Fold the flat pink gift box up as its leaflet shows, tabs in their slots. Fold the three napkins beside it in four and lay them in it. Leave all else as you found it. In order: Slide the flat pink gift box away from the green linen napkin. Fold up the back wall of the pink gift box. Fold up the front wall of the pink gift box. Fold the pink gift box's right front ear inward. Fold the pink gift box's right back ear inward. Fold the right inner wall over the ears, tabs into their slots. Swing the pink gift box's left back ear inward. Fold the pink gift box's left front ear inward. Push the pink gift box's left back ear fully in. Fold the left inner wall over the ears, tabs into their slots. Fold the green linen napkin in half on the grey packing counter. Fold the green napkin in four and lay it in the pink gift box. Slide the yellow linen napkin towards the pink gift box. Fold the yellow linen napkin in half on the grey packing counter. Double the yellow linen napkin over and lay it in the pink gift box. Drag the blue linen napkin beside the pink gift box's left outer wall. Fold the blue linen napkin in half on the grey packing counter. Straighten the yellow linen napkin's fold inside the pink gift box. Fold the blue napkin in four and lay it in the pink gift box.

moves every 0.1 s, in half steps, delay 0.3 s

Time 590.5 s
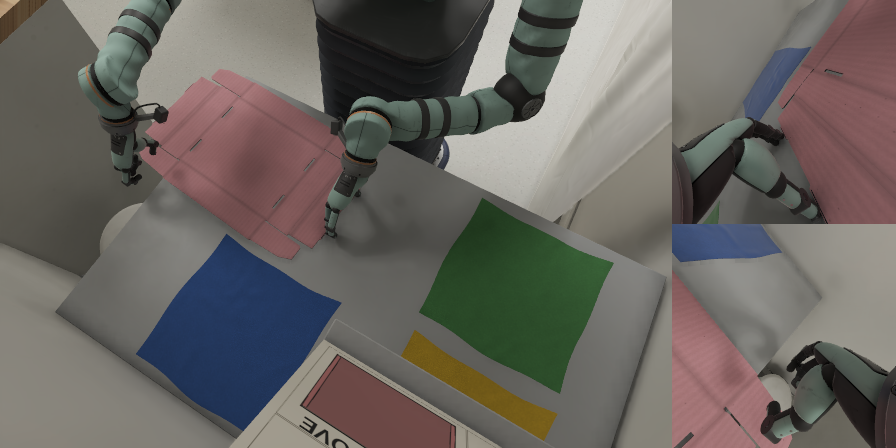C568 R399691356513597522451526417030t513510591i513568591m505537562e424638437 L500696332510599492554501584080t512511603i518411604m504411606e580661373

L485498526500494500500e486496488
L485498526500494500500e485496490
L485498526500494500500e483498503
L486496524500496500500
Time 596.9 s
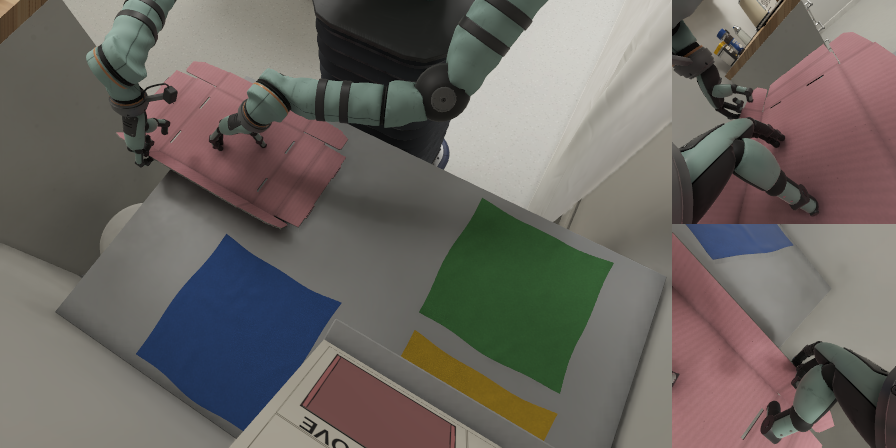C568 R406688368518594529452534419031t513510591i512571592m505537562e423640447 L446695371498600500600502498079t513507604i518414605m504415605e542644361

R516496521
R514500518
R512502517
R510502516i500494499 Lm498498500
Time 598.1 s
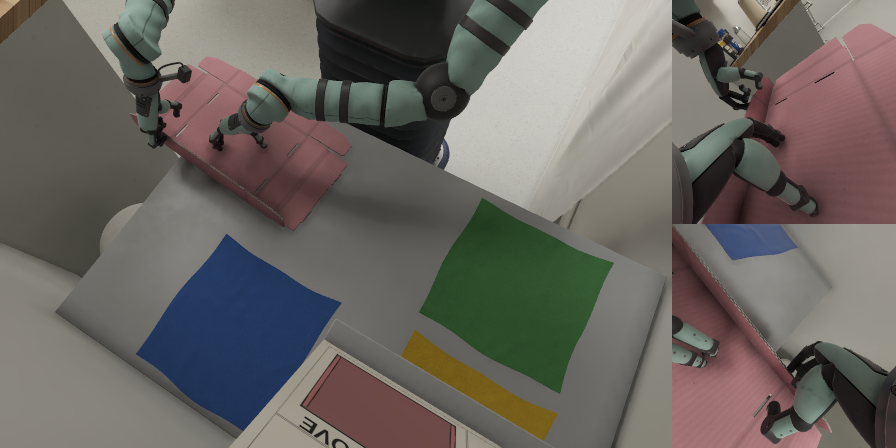C568 R411687376517594528452533419028t513510591i513566591m505537562e423641456 L446695371499600500600501498080t512507604i518414605m503413605e542643361

R506500505i500499501
R508496506
R511498510
R512500512 Lt501498501
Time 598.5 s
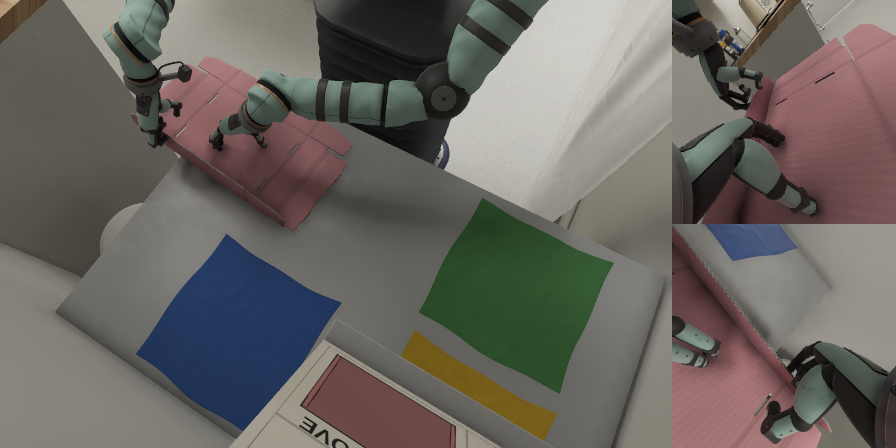C568 R411686376517594528452533419029t513510591i513568592m505537562e423641456 L446696371498600500600502498080t512507604i518414605m503414605e542644362

R512502512
R512504512
R514506513i501494499
R514506513 Lt501497501
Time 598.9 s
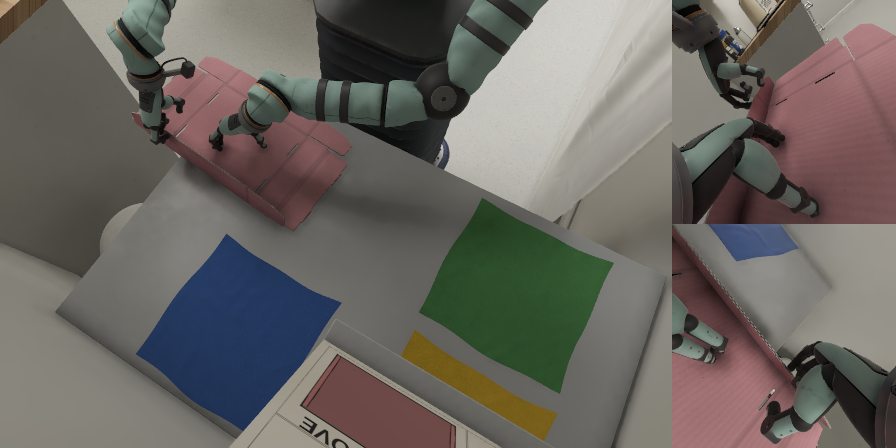C568 R413686378517594529452533419031t513510591i512571592m505537562e423642458 L446696371498600500600502498080t513508604i518414605m503414605e542644362

R510506512i501493498 Lm498501502
R508506511
R507506508
hold
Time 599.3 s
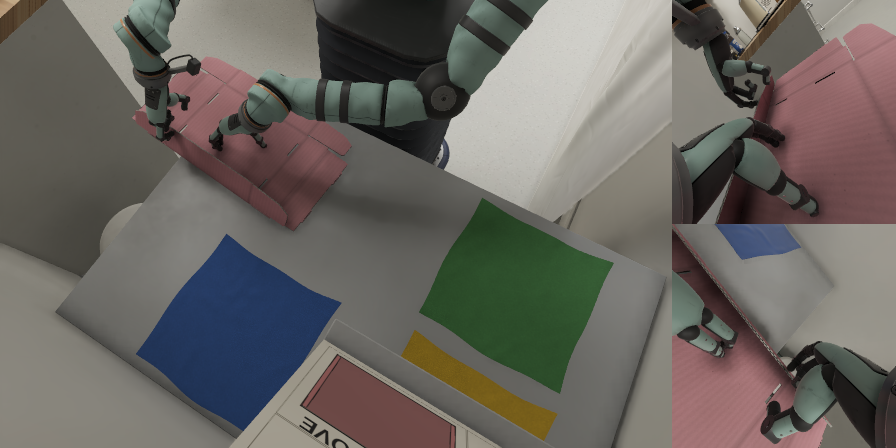C568 R415687380517594528452533419030t513510591i513570592m505537562e423642461 L446696371498600500600502498080t513507604i518414605m503414605e542644362

R503502504
hold
hold
R496496494
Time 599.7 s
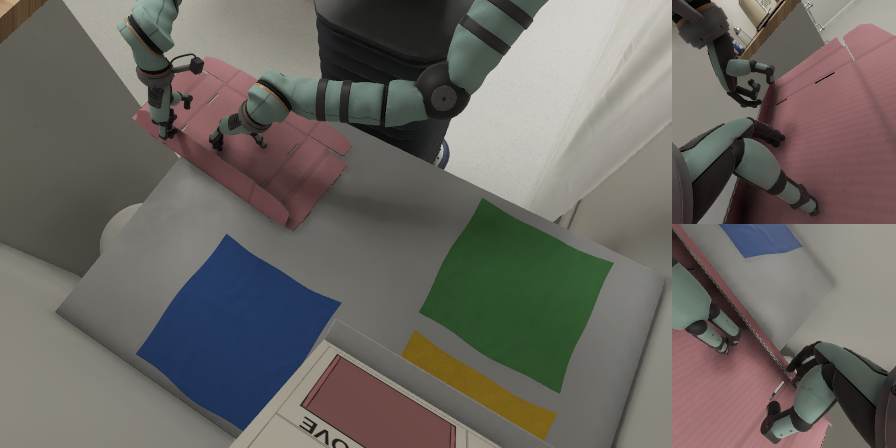C568 R416687381517594529452533419029t513510591i513568591m505537562e424643461 L446696371498600500600502498080t513507604i518414605m503414605e542644362

R491490487i500496500
R486490482
R486492480i500498500
R485496477 Lm498502501
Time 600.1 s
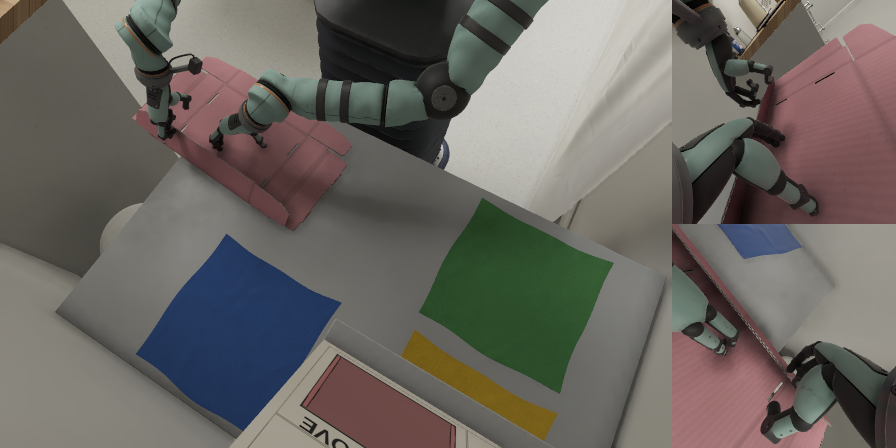C568 R414686380517594529452534419028t513510591i513566591m505537562e423642460 L446696371498600500600502498080t513507604i518414605m503414605e542644362

R484500479i500500501
R491500487i499501501
R498500495
R500500500i499501500
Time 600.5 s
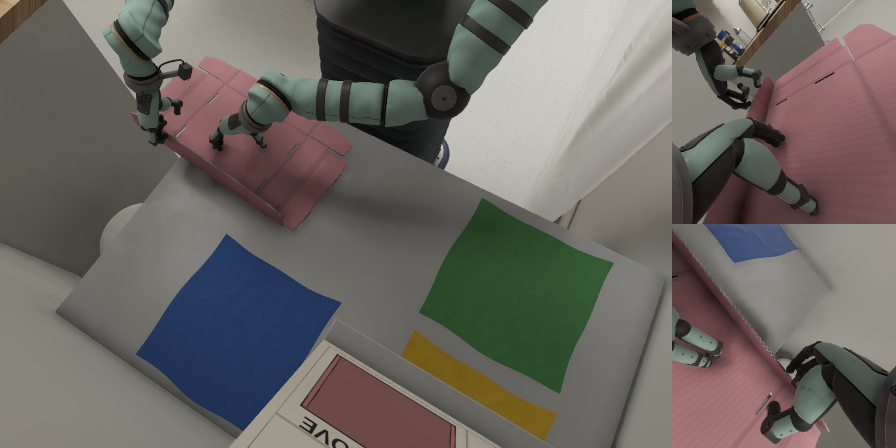C568 R411685375517594529452534419028t513510591i513565591m505537562e422641455 L446696371498600500600502498080t513507604i518414605m503414605e542644362

Ri500501500
Ri500501500 L506512496
Ri500501500 L506502496
L505494498500502496500
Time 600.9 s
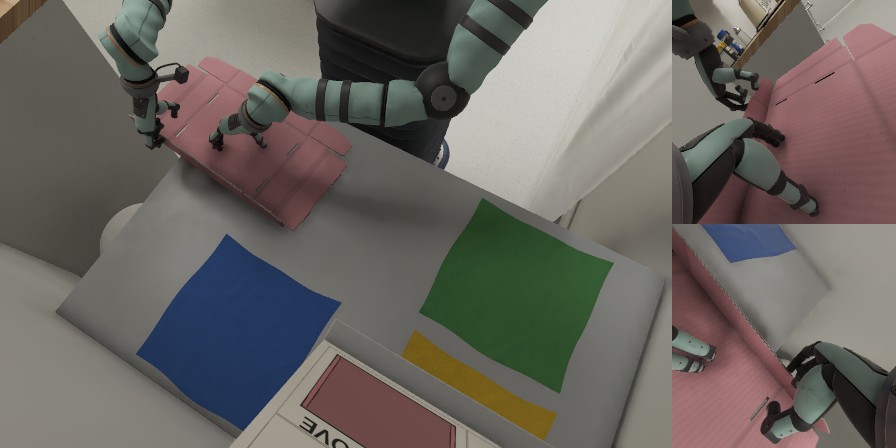C568 R410686375517594529452534419029t513510591i513567591m505537562e422641454 L446696371498600500600502498080t513507604i518414605m503414605e542644362

L505492503500514496500m499503501
L507492508501528498500t501500500
L509494509500534500500t500501499
L512496508500536500500t499502499m501499499
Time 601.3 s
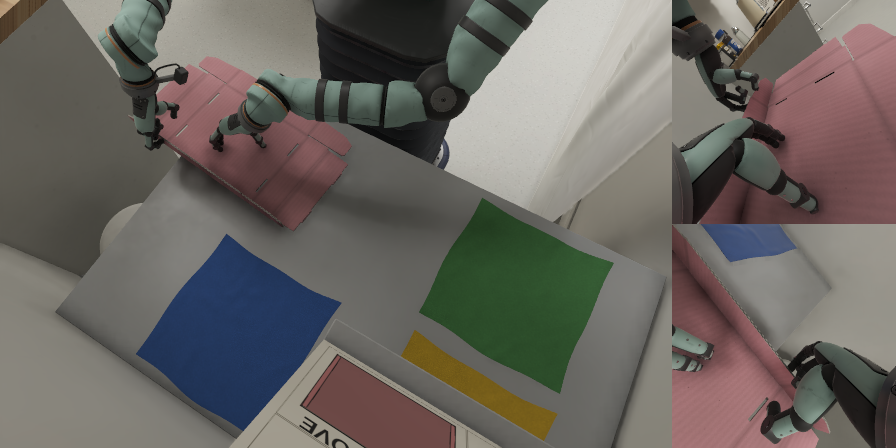C568 R410686374518594529452534419030t513510591i513569591m505537562e422641454 L446695371500600500600500493077t513505605i518414605m502416606e542643360

L508496506500536500500
L507500504501534498500
L505508503501524498500
L504514502500514500500m501499500
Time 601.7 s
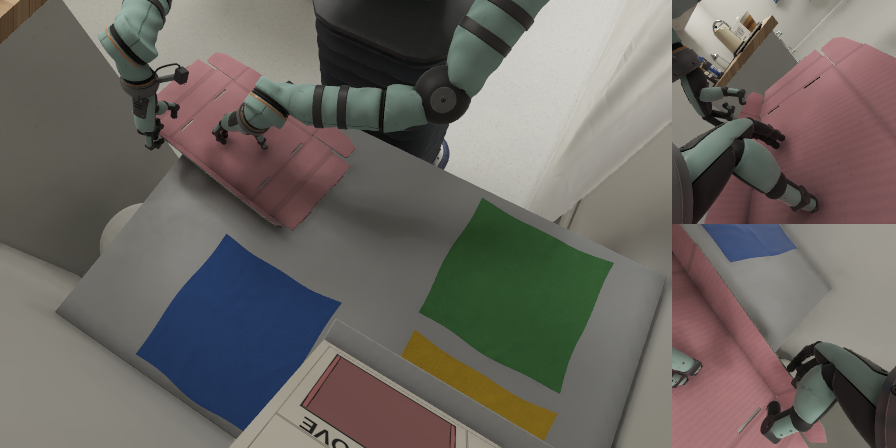C568 R410686375517594529452534419030t513510591i513569591m505537562e422641454 L448695373499600499594500467078t513506604i518414605m503416606e541639357

L504514502
hold
Lm502498501
Lm503497501
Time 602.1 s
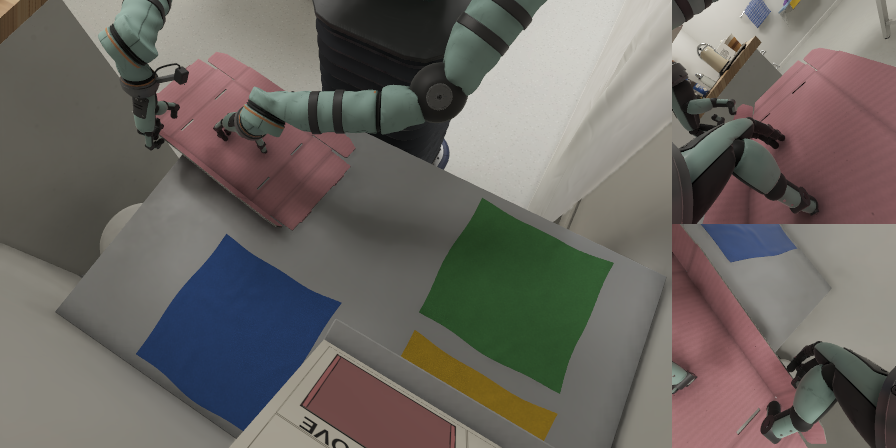C568 R410686374517594529452534419030t513510591i513569591m505537562e422641454 L448696373498600500589501455079t513507604i518414605m502416604e539638357

hold
R501506498 Lm503496502
R503514499
R507508504 Lm503496502
R513498509 L505512503
R516492517 Lt500499500m504495501
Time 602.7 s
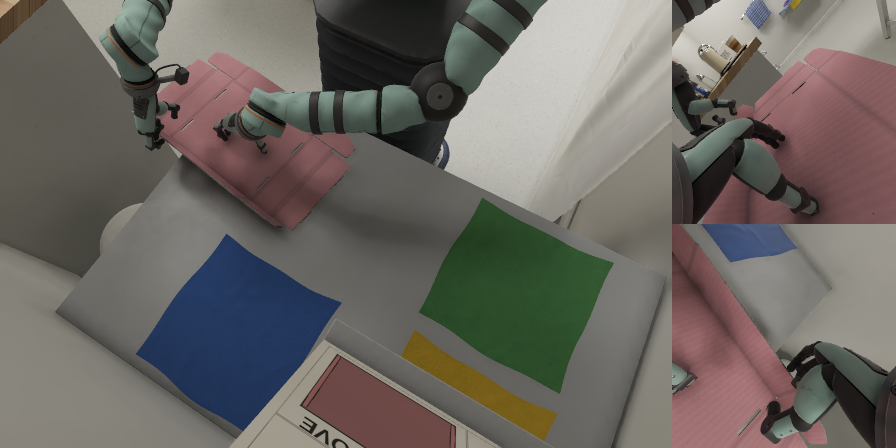C568 R411687374518594529452534419030t513510591i513569592m505537562e423641454 L447696373498600500590502455079t513507604i518414605m502416605e539638357

R516490521
R518492522 Lt499499500
R520494523i500498500 Lm503495501
R520498523
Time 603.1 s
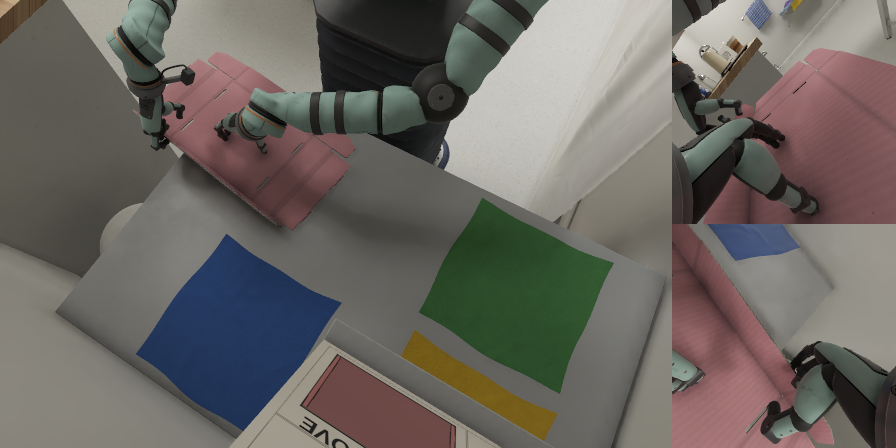C568 R413687377517594529452534419030t513510591i513570592m505537562e423642457 L448696372498600500590502456079t513507604i518414605m503416605e540639357

R518502522i500496499 Lt499498500
R518506522i501495499 Lt499497500m501496501
R517508520i501494499 Lt499496500
R515512519
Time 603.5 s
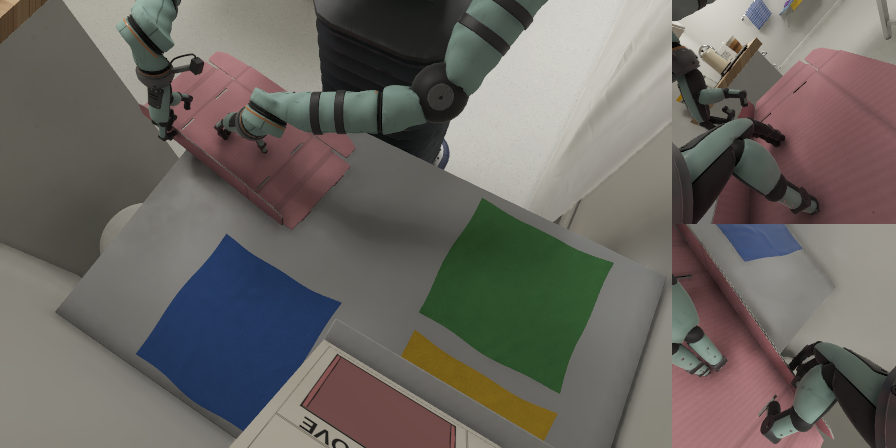C568 R417687381517594529452533419031t513510591i512572592m505537562e423642462 L448696373498600500590502455080t514507604i518414605m505414605e540639357

R513512515i501493499 Lm500497501
R512512512 Lt498497500
R510514512i501493500
R508514511 Lm499498501
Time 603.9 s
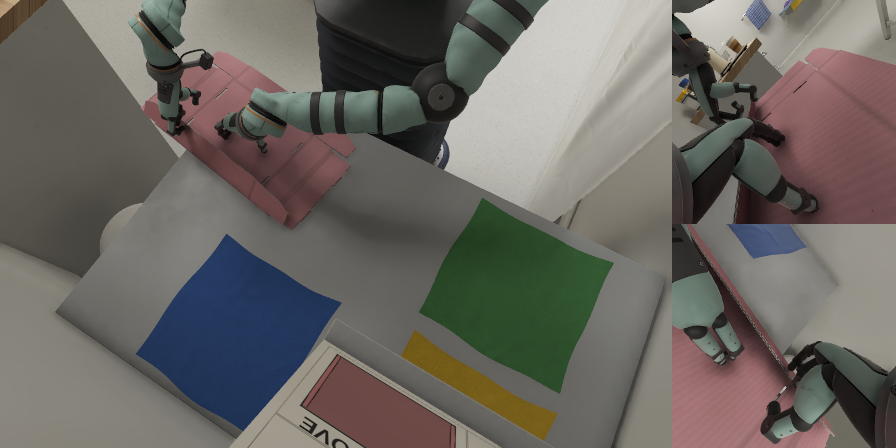C568 R420689385517594529452533419031t513510591i513571591m505537562e425643466 L448696373498600500589502455078t514505604i518414605m505413605e540639357

R509514509i501492501
R509514509 Lt498498501m498498501
hold
Ri501492502 Lm498498501
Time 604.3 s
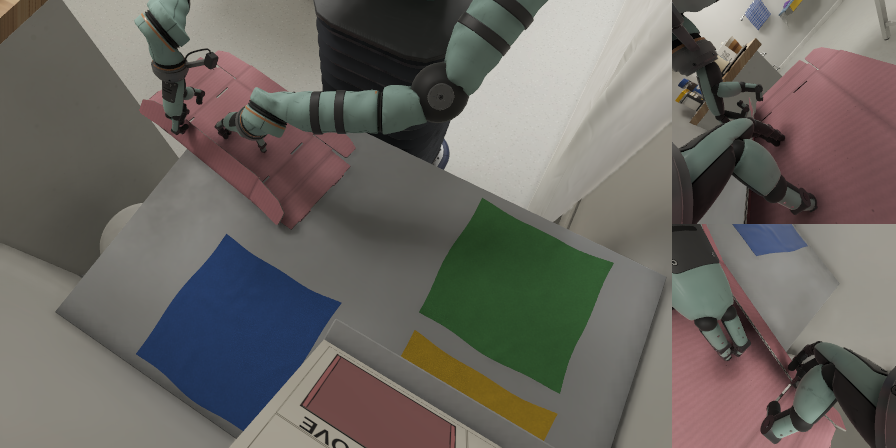C568 R421690386517595528452532419030t513510591i513570590m505537562e425644467 L448695373498600500589502455077t513504604i518414605m505414605e540639357

Ri501491502 Lm497498500
R506510505
R501498498
R492484489i501492502 Lt499497500
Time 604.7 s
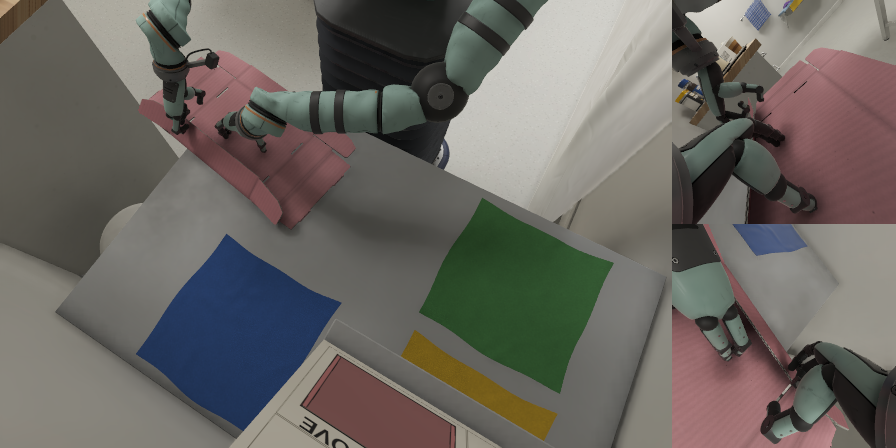C568 R421690386516595527451532419030t513510591i513570590m505537562e425644467 L448695373498600500589502455077t513504604i518414605m505414606e539639357

R484480479 Lm497499501
R478480472i500496501
R477486471i500499500
R475494470i500501500 Lm497500502
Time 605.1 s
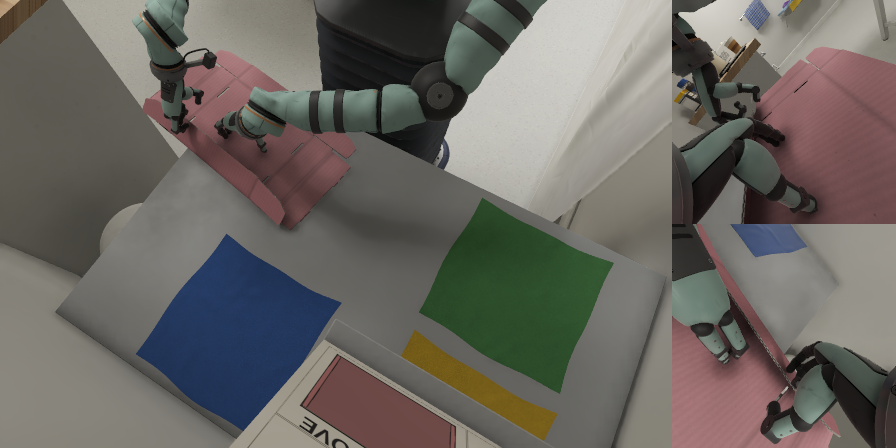C568 R419688384517594528452533419027t513510591i513564592m505537562e424643464 L448696373498600500589502455078t512505604i518414605m504414605e539638358

R477500471i500503500
R479500474i500504500 Lt500497501
R486482482i499504499
R495464496499500502500i499504499
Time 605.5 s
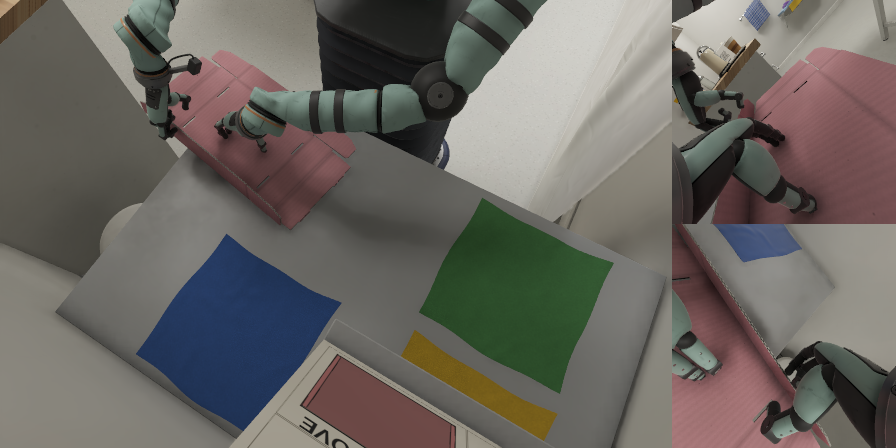C568 R414686378518594529452534419027t513510591i513563592m505537562e422641457 L448696373498600500589502454078t512505604i518414605m504414605e539638358

R510464520490500506500e498502535
R524476547481500511500e509514576 Lt501498500m498500501
R537492565475500514500e523518603
R543502570475500514500e534518608
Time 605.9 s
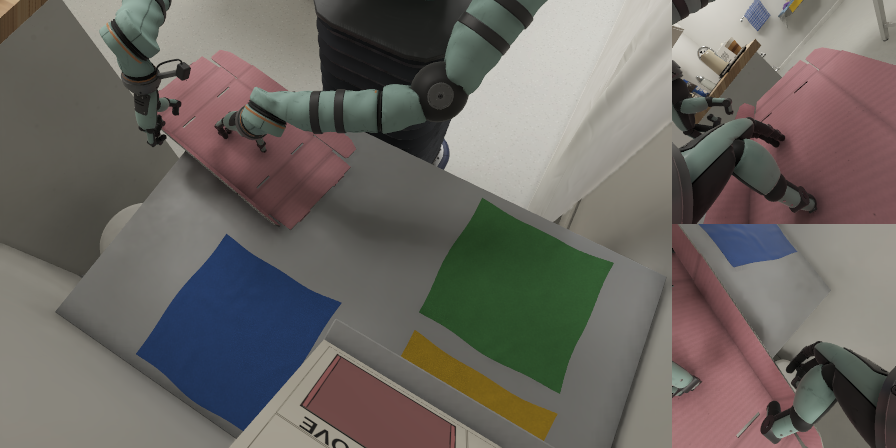C568 R412681375516595528452532418029t513510591i513568592m505537562e421640458 L448695373498600501589502454078t512504604i518414605m504414605e539639357

R529502545485500508500 Lm497501501
R511500514
hold
Lm498501501
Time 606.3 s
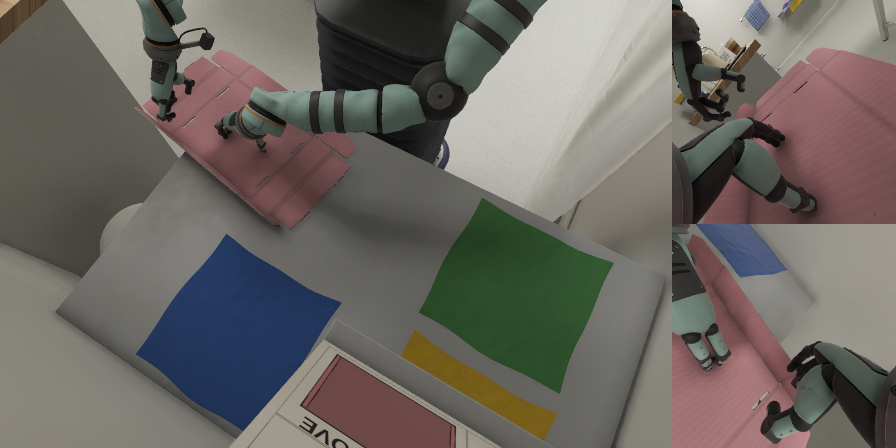C568 R420680388507599511450513414030t513510591i513569591m505537562e427643477 L448695373498600500589502454078t512505604i518414605m503414605e539639357

hold
Lt501498501
R507498508496500503500
R520500519491498505500
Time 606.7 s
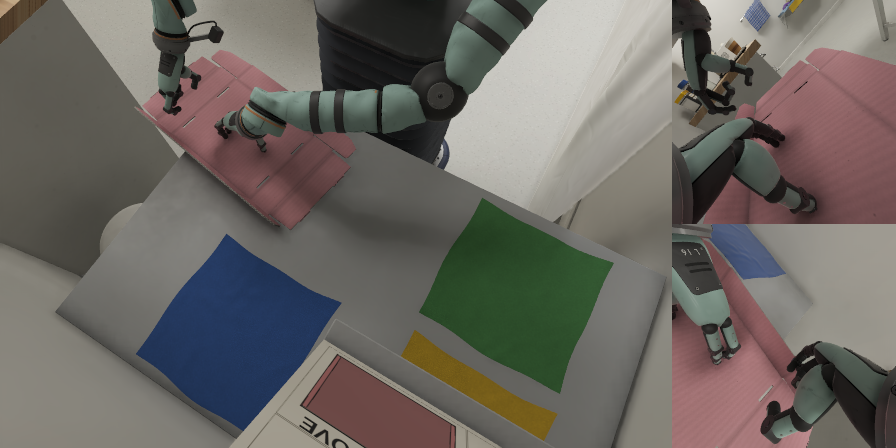C568 R420680389506599510450512414030t513510591i513569591m505537562e427643478 L448696373498600501589502454078t513505604i518414605m503414605e539639357

R532500531486494506500 Lt502497500m498501501
R539502539483492507500
R541506543482492509500
R545508544480492510500
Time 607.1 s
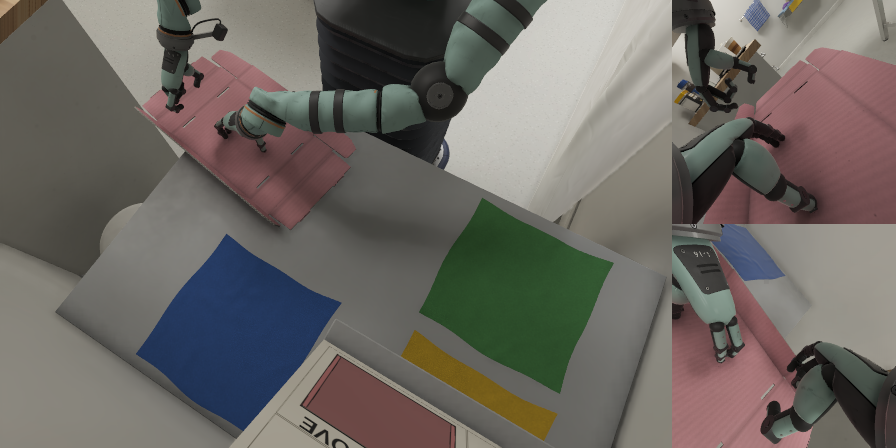C568 R423680391504600506451507413030t513510591i513569591m505537562e430644485 L448695373498600500589502454078t513505604i518414605m503414605e539639357

R548512548477490511500
R549516551477490511500 Lm498502501
R547518550477490511500
R545520549476490513500
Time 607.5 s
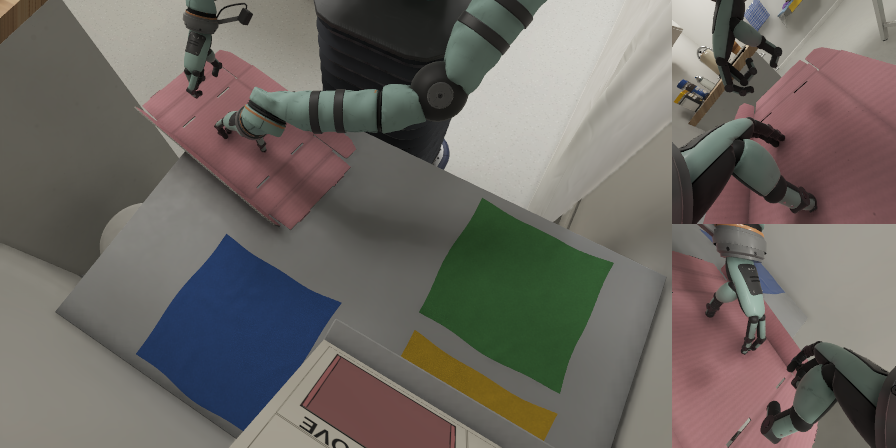C568 R432682401497599490456490411030t513510591i513569591m505537562e441643502 L448696373498600500589502454077t513504604i518414605m503414605e539639357

R546524552480492510500 Lm498503501
R546528552484494505500
R539534544487494505500
R526538528489496504500
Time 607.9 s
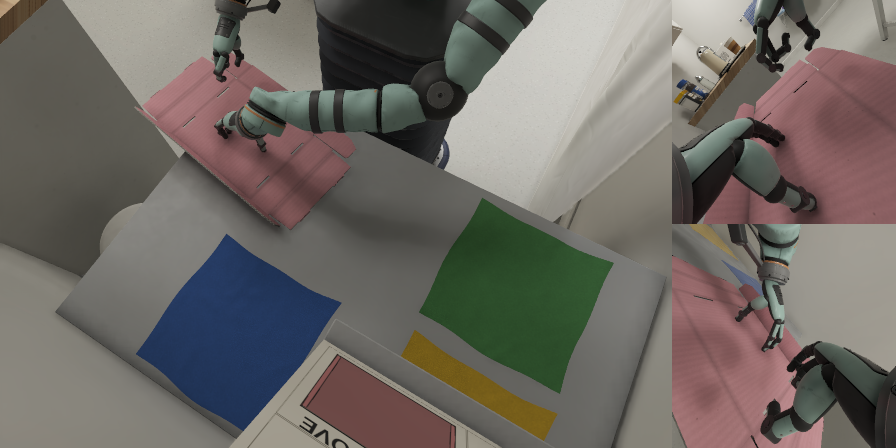C568 R442686412489595472465470411030t513510591i513569591m505537562e459639519 L448696373498600500589502454077t513504604i518414605m503414605e539638357

R514540516495498502500 Lt502499500
R508540506
R502530501 Lm498504501
R499512497 Lm498504502
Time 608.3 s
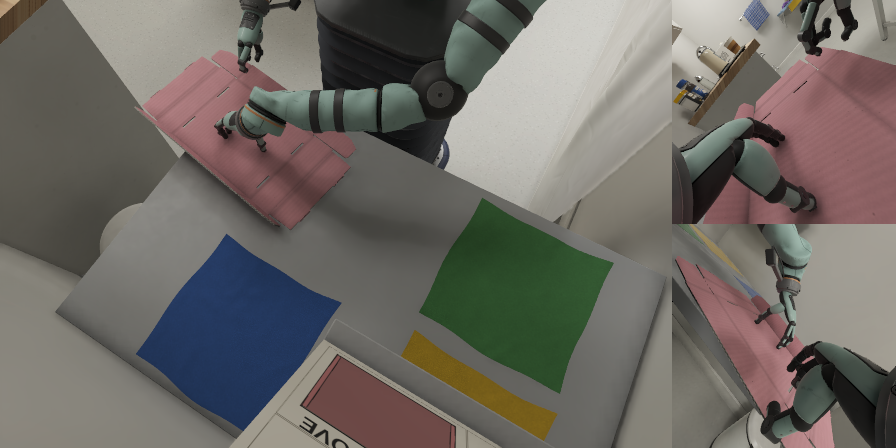C568 R450694420487592463469461413030t513510591i513569591m505537562e473637524 L448696373498600500589501454077t513504604i518414605m503414605e539638358

R499502497500500500500
Lm499504502
hold
R496498494
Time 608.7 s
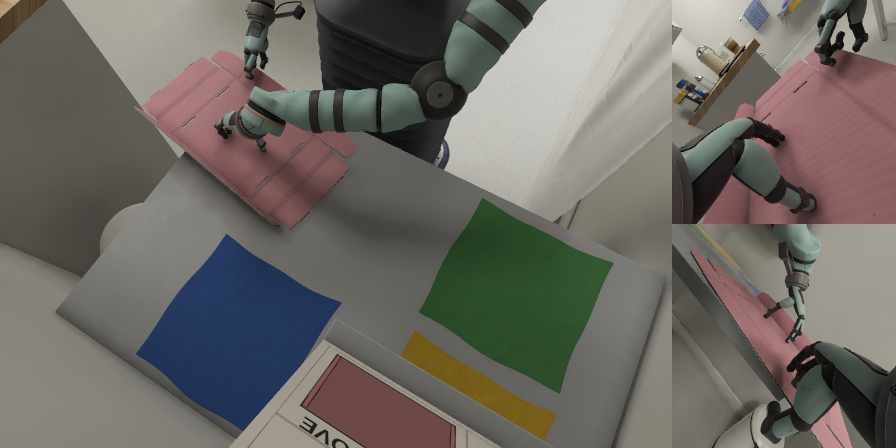C568 R450700421487592463470461413030t513510591i513569591m505537562e475639522 L448696373498600500589501454077t513504604i518414605m503414605e539638358

R492498485
R489498477
R487496476
R489492481
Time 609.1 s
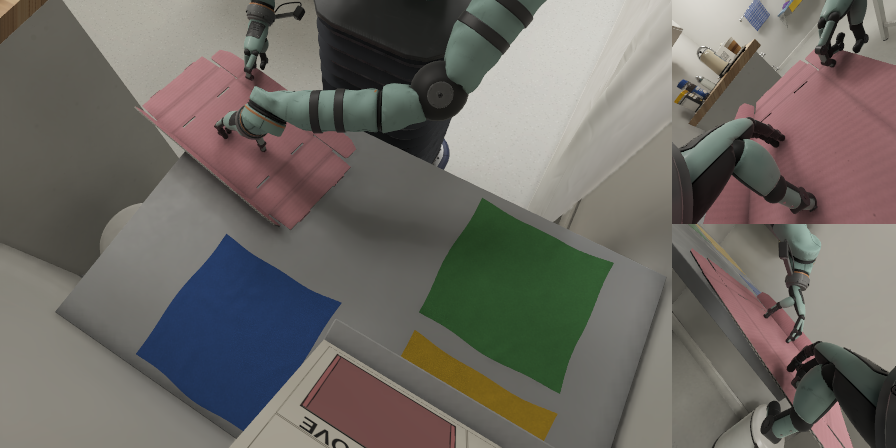C568 R450700420487592463470461413030t513510591i513569591m505537562e474640522 L448695373498600500589502454077t513504604i518414605m503414605e539639358

R495488491 Lm499504501
R499482497
R499478497
R500476496
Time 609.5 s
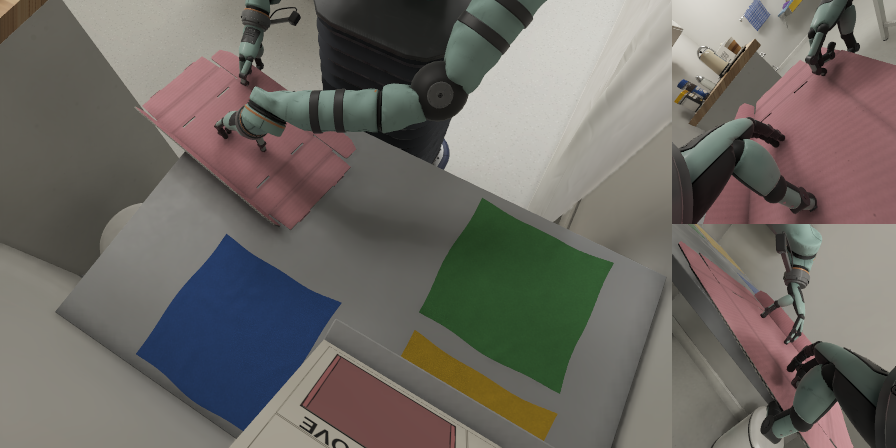C568 R447699416487592463470461413030t513510591i513569591m505537562e470641520 L448695373498600500589502454077t513504604i518414605m503414605e539639357

R498472495 Lm499505502
R495470493t500501499
R494470490t500502499
R491472487e468494498
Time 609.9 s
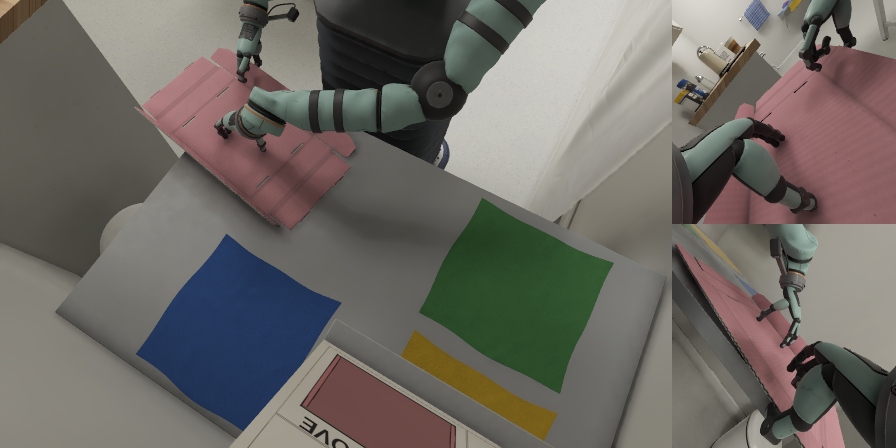C568 R447695416487592463470461413031t513509591i513569591m505537562e469640520 L448695373498600500589501454077t513504604i518414605m503414605e539638357

R488474483t500503498e465496494
R487476480
R486480480t500504498
R484484479t500504498
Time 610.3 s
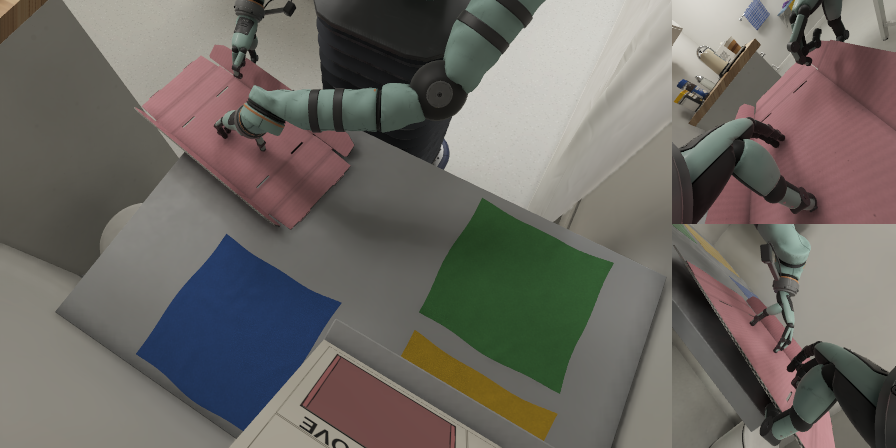C568 R445690414487592462470460413032t513508592i513569591m505537562e463639520 L448695373498600500589501455077t513504604i518414605m503414605e539638357

R484486479
R483490476t500503498
R483494476 Lm501505501
R484498479t500503498 Lm502505501
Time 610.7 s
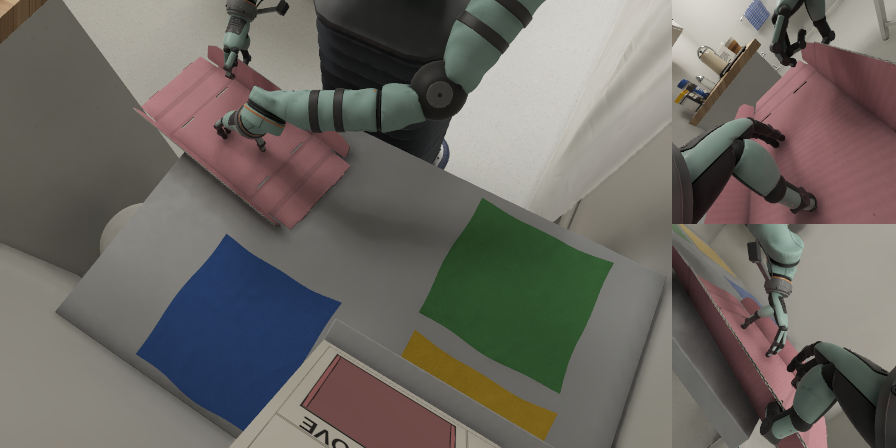C568 R442687410487592463470460413030t513510591i513569591m505537562e458640517 L447695373498600500589502455077t513504604i518414605m502414605e539639357

R484502479 Lm502506501
R486504480t499502498 Lm503506501
R486506482
R489506486
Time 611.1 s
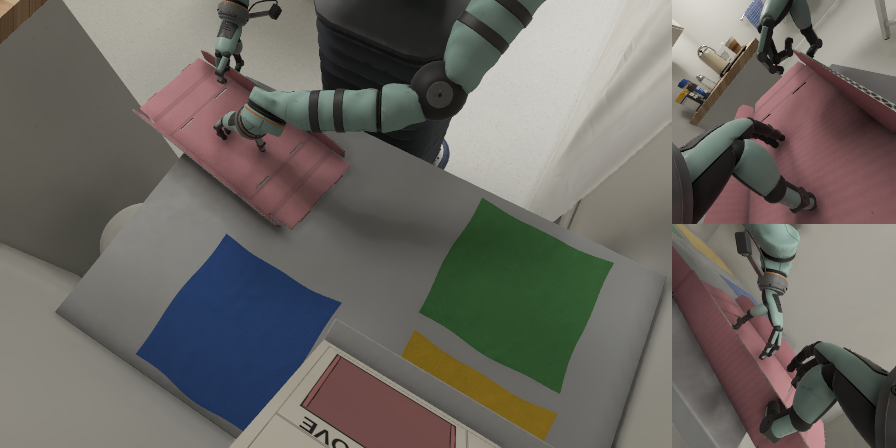C568 R439686406487592463470461413029t514511591i513569591m505537562e454641514 L447695373498600500589502455076t513503604i518414605m502414605e539638357

R491506487
R494506490t498500499 Lm503507501
hold
Rt498499499
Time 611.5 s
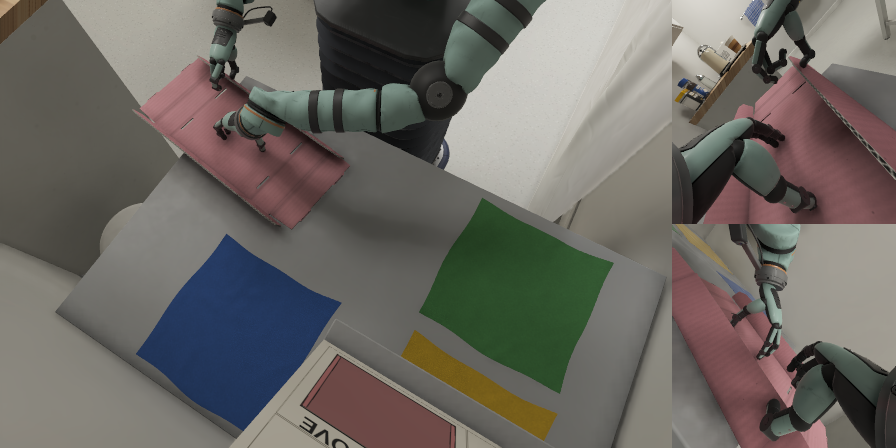C568 R436688403487592463470461413028t514512590i513569591m505537562e452643511 L447696373498600500589501455077t513503604i518414605m502414605e539638357

Rt498499499
Lt501499500
Rt498499499 Lm502506502
R498502499t498498499
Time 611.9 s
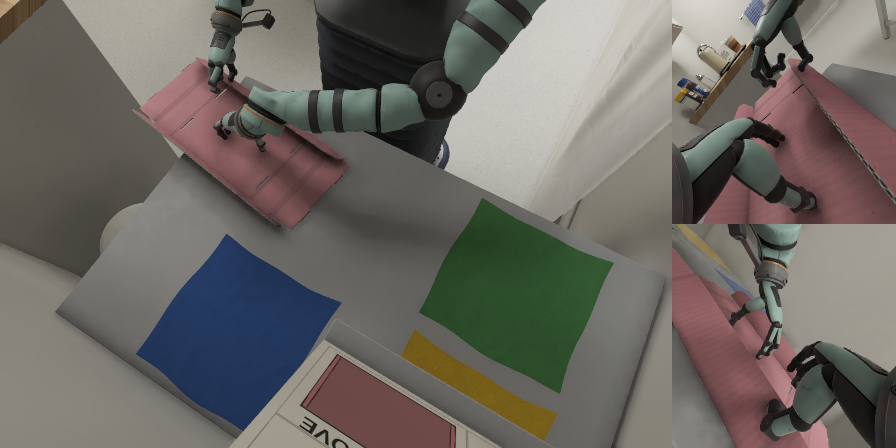C568 R436688402487592463470461413029t513511590i513569591m505537562e451643511 L447696373499600500589501455076t513503604i518414605m504415605e539638358

hold
Lm502505502
hold
hold
Lm501505501
Lt500499500
Rt499498499
hold
Lm501505502
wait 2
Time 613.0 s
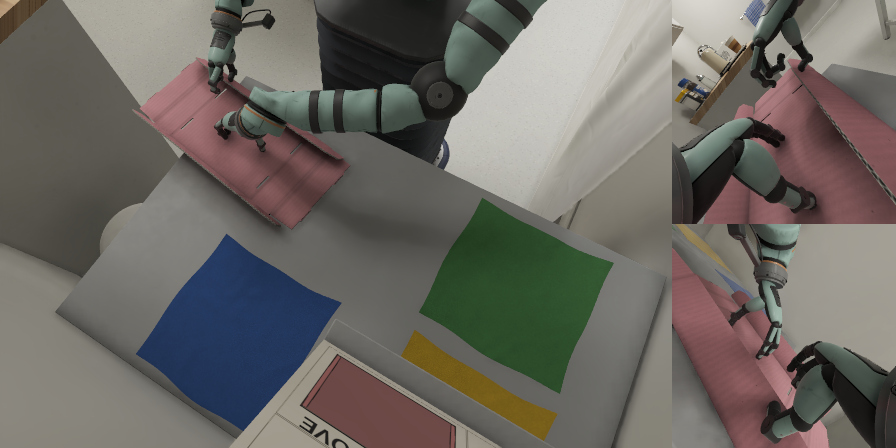C568 R436688402487592463470461413030t512510591i513569591m505537562e451643511 L448695373498600500589502455075t513503604i518414605m504415605e539638357

hold
hold
Lm501504501
hold
hold
Lm500504501
Rt500499499
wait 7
R501494507 Lm501503502
R505488516t500499500
R513490524
R516494530
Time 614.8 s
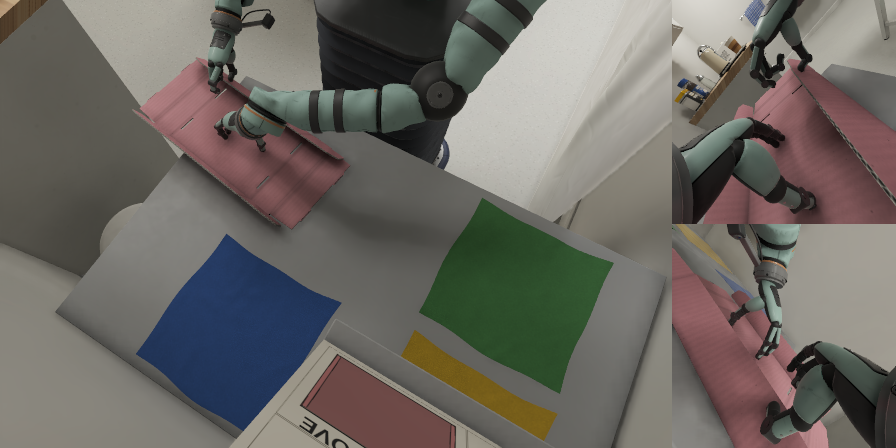C568 R436687403487592463470461413030t513510591i513569591m505537562e451642511 L448695373498600500589502455075t513503604i518414605m503415605e539638357

R517502533
R515508532t499500499 Lm501503501
R511512532
R503514530t500498501i500503502
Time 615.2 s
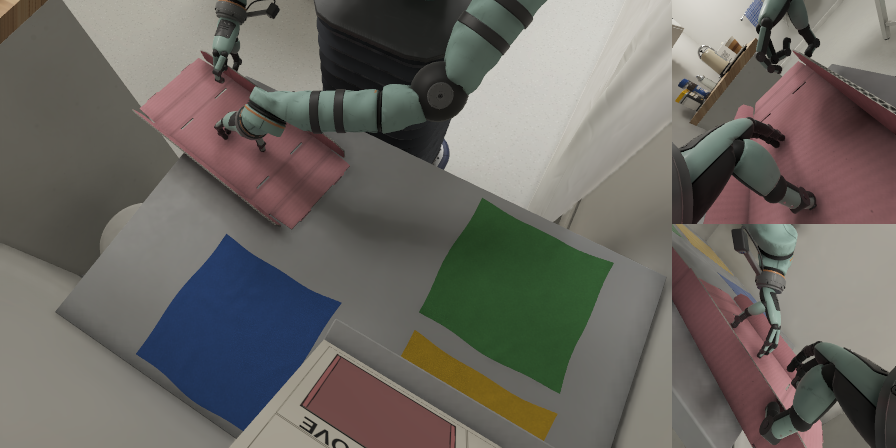C568 R439686409487592463470461413031t513509591i513569591m505537562e456639517 L448695373498600500589502455075t513503604i518414605m504415606e539639357

R494508522t501493508i500509509
R486498511503502499500t501489512i500514513
R478496509505506498500t500484511i500513510
R473494509505506498500t500487505i501508504 Lm501502501
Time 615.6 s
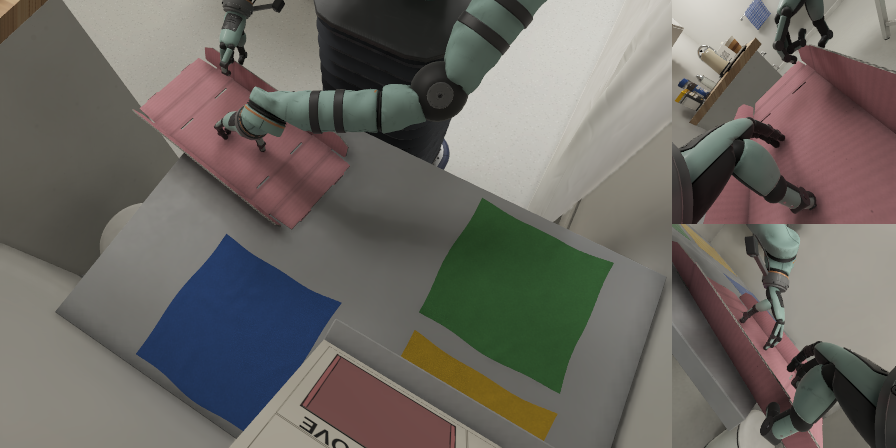C568 R440689415487592463470461413035t513507593i512573595m505537562e460636521 L448695373498600500589502455075t513503604i518414605m504415605e539639357

R472494511505506498500i501505500
R471492513505506498500t499496499
R471492513505506498500 Lm500502501
R473494509505506498500t500499500 Lt501500500
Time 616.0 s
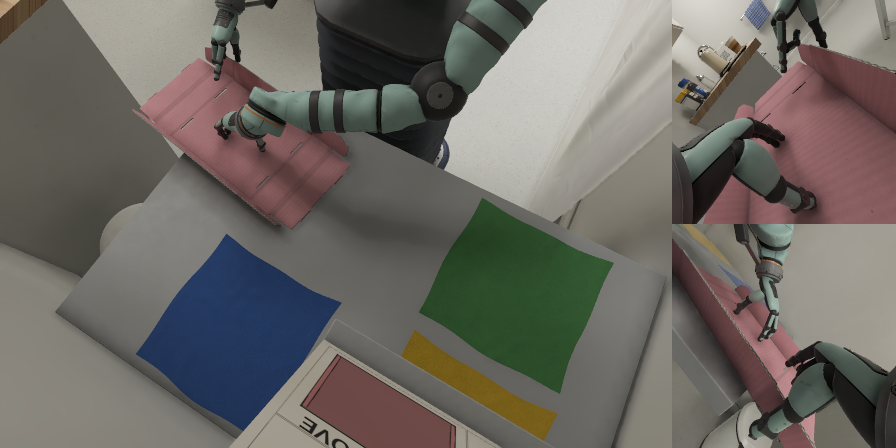C568 R434688418487593467466464413058t513491604i513587604m505537562e456633522 L448695373498600500589502455075t513503604i518414605m504415605e539638357

R476494508505504498500
R481494506503504499500
hold
R498498499 Lt501499500
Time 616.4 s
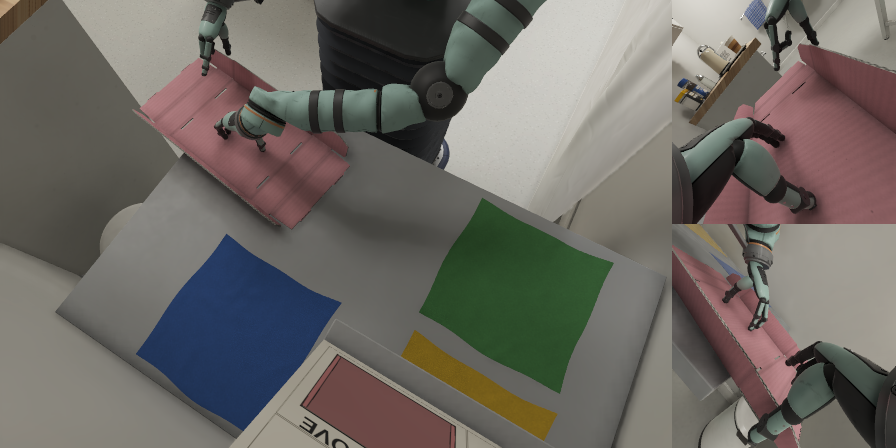C568 R428687421487595471462468413061t513489603i513588604m505537562e452630522 L448696373498600500589501455076t513503604i518414605m503415605e539638357

hold
Lm501501502
hold
Lt502499500
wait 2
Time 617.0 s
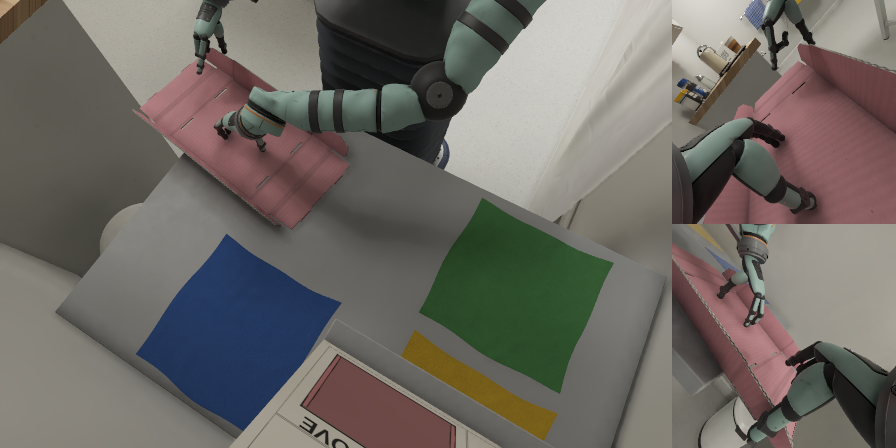C568 R427687421487595471461468414060t513489603i513588604m505537562e452629523 L448695373498600500589502455076t513503604i518414605m504415605e539638357

Lm500501501
hold
hold
hold
hold
hold
hold
hold
hold
hold
Lt502499500
hold
hold
Lt503499500
hold
hold
hold
hold
hold
hold
Lm499501501
hold
hold
hold
hold
hold
Lm500500501
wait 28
Lm500500501
hold
R495496496500502500500
R484490488500504500500
R477486480500506500500
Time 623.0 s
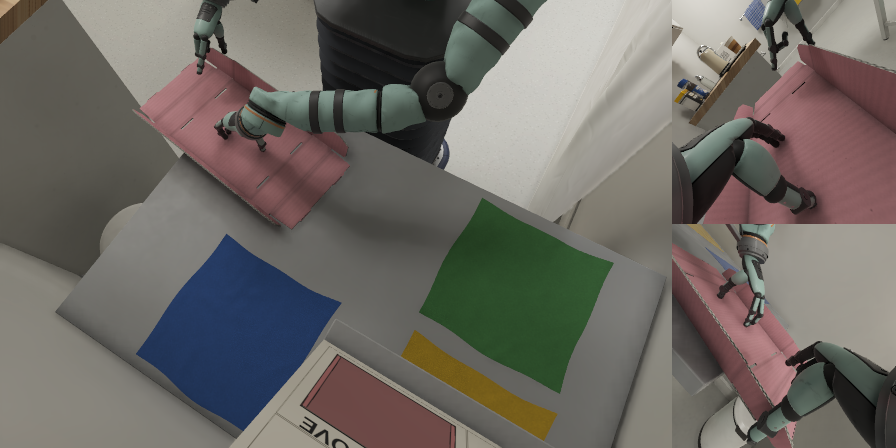C568 R427687421487595471461468414060t513489603i513588604m505537562e452629523 L448695373498600500589502455075t514502604i518414605m503415605e539638357

R477486475500508500500e477508480
R480486472500508500500e478514476
R483486467500508500500
R488486461500508500500
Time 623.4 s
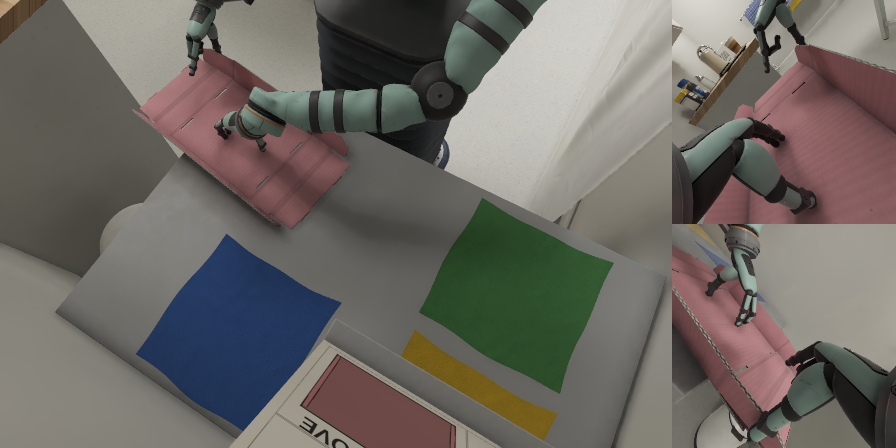C568 R423685417486595472457468416060t513489603i513588604m505537562e448631519 L448695373498600500589502455075t514502604i518414605m503414605e539638357

R493486459500508500500t499501500
R500488460500508500500
R509490460500508500500
R516492463500508500500
